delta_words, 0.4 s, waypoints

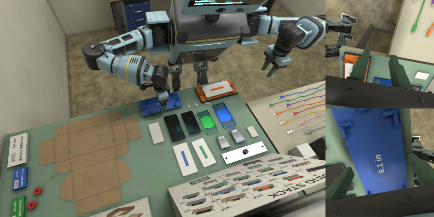R -13 827 552, 0 100 0, -30 0 95, 102. L 516 695 644, 0 100 0, 28 0 -96, 36. Base. Camera 867, 0 85 52, 100 0 0

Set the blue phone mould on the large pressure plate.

R down 7 tipaway 0 L right 0 B500500500
